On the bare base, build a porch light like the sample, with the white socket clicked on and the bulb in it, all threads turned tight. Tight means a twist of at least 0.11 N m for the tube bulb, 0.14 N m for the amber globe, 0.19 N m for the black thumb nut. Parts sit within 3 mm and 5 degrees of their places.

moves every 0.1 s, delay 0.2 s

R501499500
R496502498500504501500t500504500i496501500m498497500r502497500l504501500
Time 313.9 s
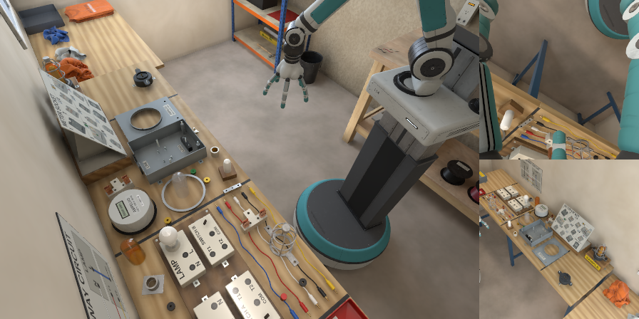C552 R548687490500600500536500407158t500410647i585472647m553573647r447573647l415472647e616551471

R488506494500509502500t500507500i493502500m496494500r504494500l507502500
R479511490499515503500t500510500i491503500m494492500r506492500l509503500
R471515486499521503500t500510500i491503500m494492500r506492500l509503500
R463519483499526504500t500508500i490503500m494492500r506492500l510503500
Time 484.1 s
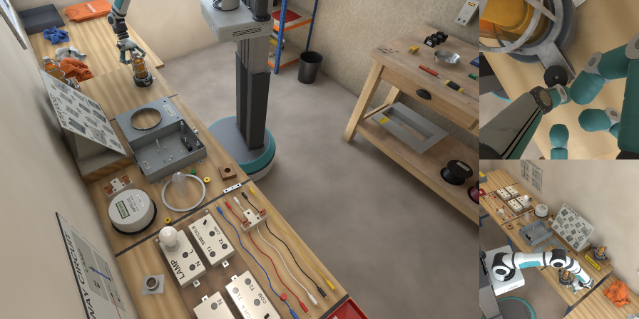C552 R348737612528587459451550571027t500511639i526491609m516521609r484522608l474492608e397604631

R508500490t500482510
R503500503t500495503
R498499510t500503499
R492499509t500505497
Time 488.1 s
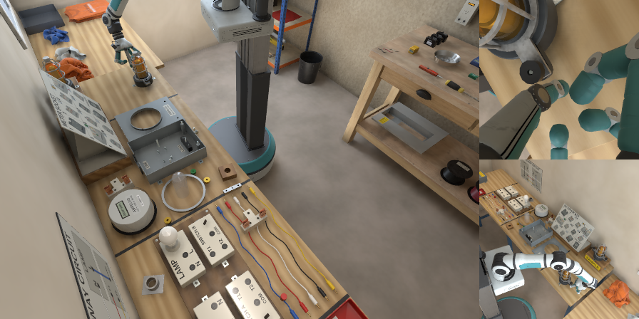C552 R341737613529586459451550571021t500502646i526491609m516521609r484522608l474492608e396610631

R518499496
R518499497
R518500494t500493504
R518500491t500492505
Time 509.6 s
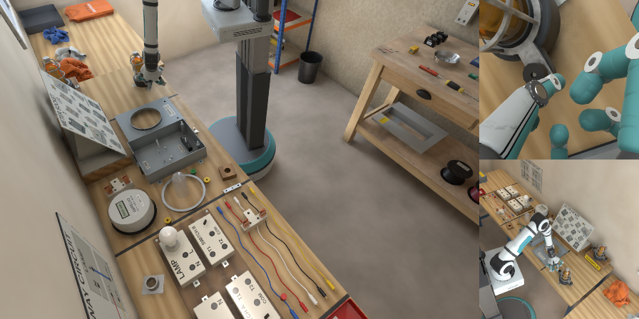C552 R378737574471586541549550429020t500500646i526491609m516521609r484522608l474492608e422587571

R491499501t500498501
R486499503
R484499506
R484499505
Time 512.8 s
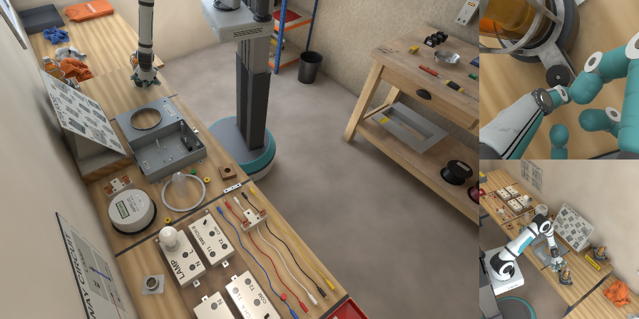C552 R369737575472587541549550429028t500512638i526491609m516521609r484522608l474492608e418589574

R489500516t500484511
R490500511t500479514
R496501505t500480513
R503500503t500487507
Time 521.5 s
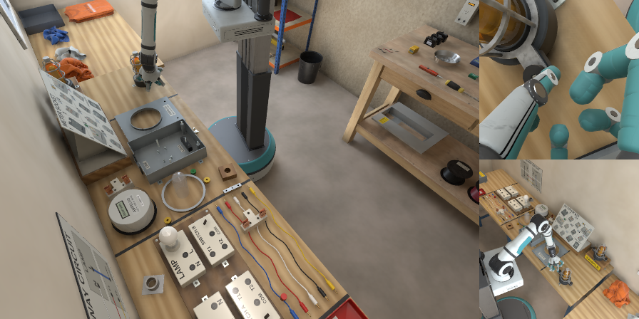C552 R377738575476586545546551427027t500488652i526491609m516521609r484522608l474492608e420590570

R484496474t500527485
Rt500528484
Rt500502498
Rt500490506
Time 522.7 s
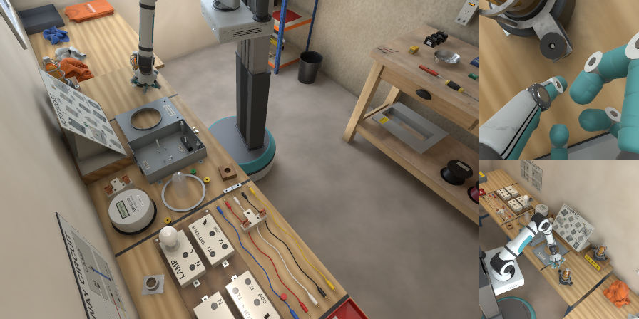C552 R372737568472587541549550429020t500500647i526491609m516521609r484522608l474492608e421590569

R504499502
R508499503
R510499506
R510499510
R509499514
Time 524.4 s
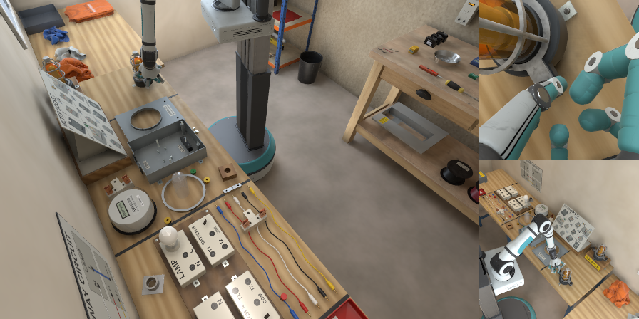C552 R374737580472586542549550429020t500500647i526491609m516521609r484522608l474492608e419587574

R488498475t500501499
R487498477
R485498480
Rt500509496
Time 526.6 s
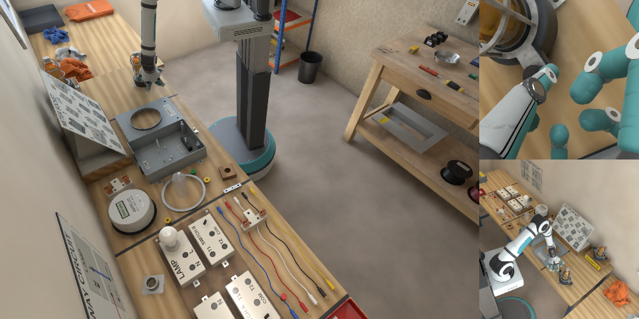C552 R377738575476586546546552428029t500486653i526491609m516521609r484522608l474492608e420590570

Rt500538474
Rt500539473
R487495474
R488495473
Rt500539472
R489495473
Rt500541471
Rt500541470
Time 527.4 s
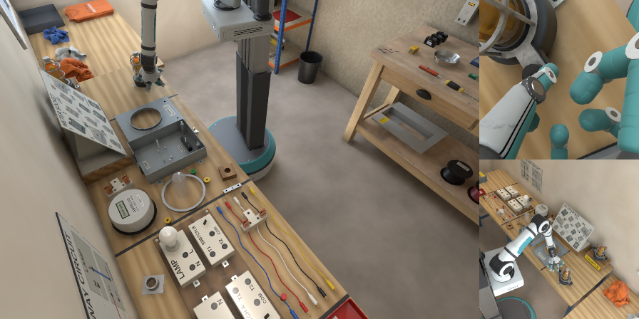C552 R377738575476586545546552427030t500485653i526491609m516521609r484522608l474492608e421590570

Rt500542470
hold
R488495476
R490495484
R493495494
R499496502
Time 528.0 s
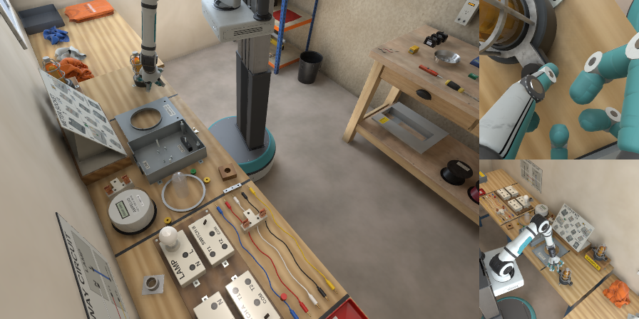C552 R377738575475586545546551427029t500486653i526491609m516521609r484522608l474492608e421590570

R508497509t500518485
R512499511t500487512
R510497504t500479519
R508490498498499499500
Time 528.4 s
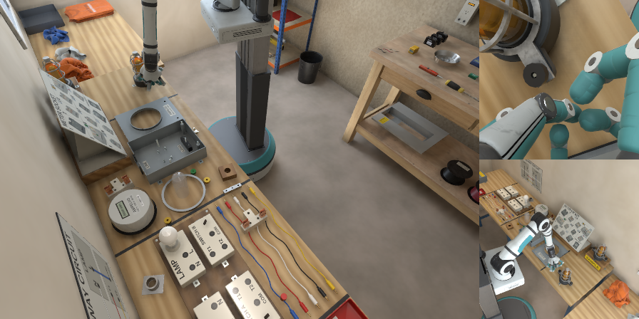C552 R378737576472587541549550429033t500520630i526491609m516521609r484522608l474492608e421586572

R506482494496500497500t500489508
R507474492494500496500
R509468491493500495500t500496502
R510465490492500494500
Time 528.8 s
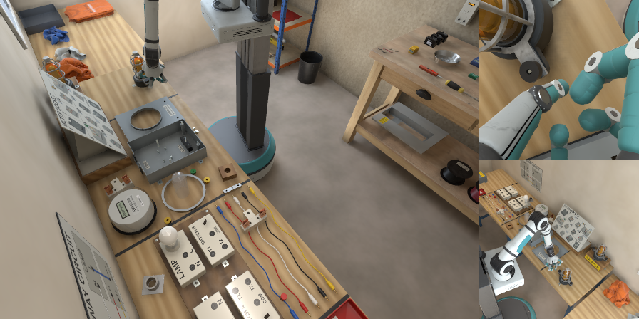C552 R381731574474589537551545426021t500502646i526491609m516521609r484522608l474492608e425579575

R510464490492500494500t500499500
R508468491493500495500
R507474493494500496500
R505481495495500496500
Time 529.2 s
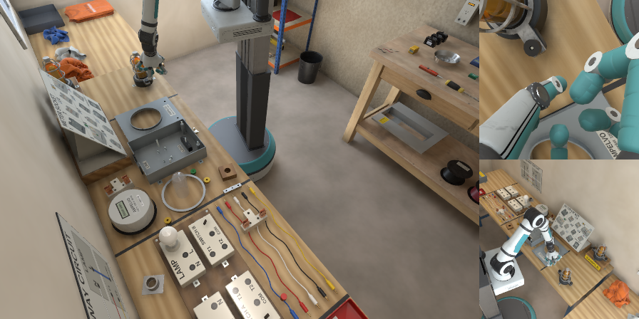C552 R385718570481594527554533423020t500500646i526491609m516521609r484522608l474492608e431569580

R504486497497500497500
R503492499
R502497500499500500500
hold
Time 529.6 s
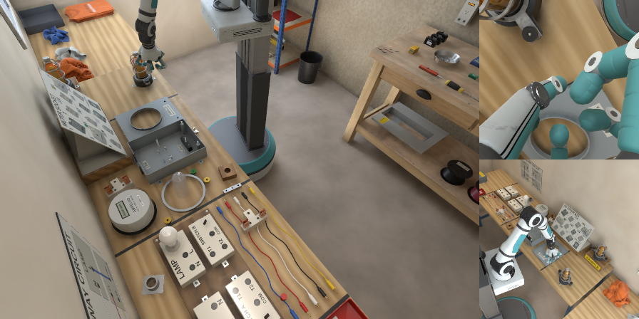C552 R387710567485596522555526421020t500500646i526491609m516521609r484522608l474492608e437562586

hold
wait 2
Rt500496502i500500503m501501504r499501504l499499504
Rt500474509i509497521m506508521r494508521l491497521
Rt500442509i531490537m520527537r480527537l468490537
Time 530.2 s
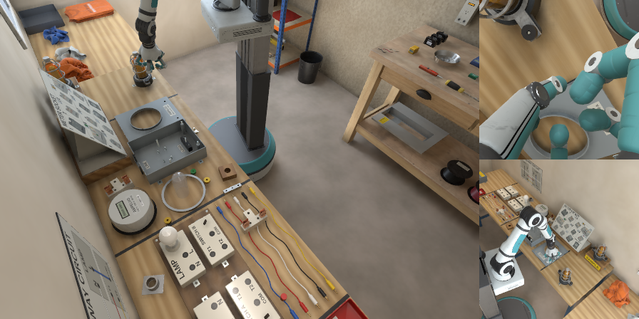C552 R387710567485597521555526421021t500499647i526491609m516522609r484522609l474492609e437561586

Rt500429501i547485533m529540533r471540533l453485533
Rt500442493i549484516m530542516r470542516l451484516
Rt500463490i531490502
Ri515495498m509513498r491513498l485495498
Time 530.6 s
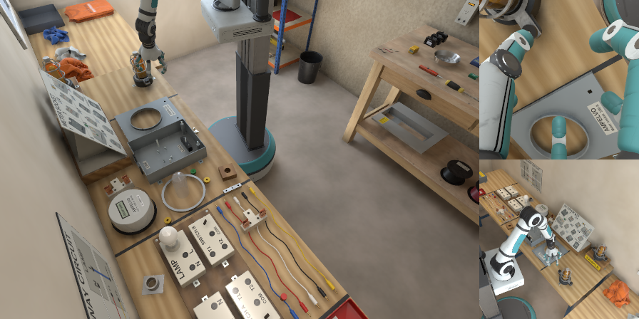C552 R387710567485597521555526421131t500427653i571477649m544560649r456560648l430477648e437561586

Rt500493497
hold
hold
hold
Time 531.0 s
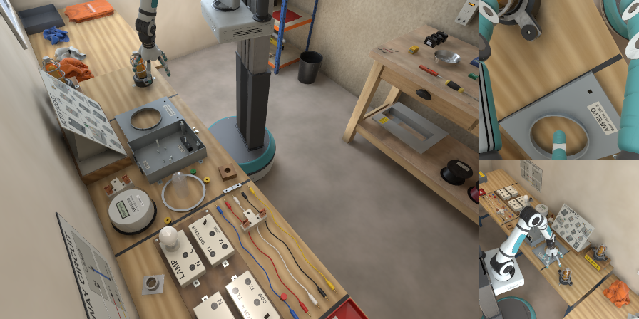C552 R387710567485597521555526421158t500410647i586472647m552572647r448572647l415473647e437561586

hold
hold
hold
hold
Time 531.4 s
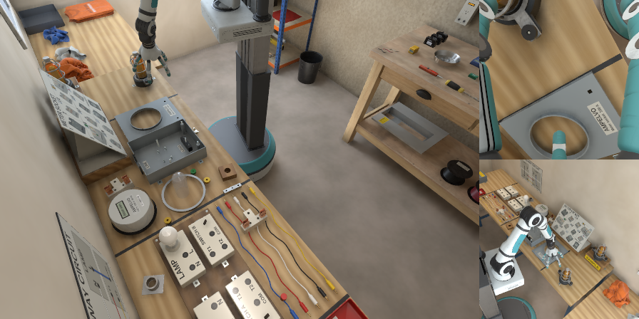C552 R387710567485597521555526421158t500410647i586472647m553572647r447573647l415472646e437561586

hold
hold
hold
hold
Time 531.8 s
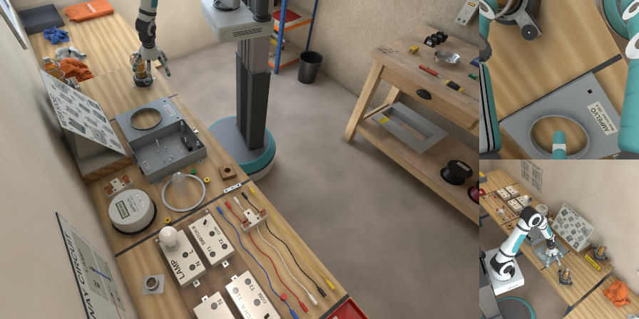C552 R387710567485597521555526421158t500410647i586472647m553572647r447573647l415472646e437561586

done
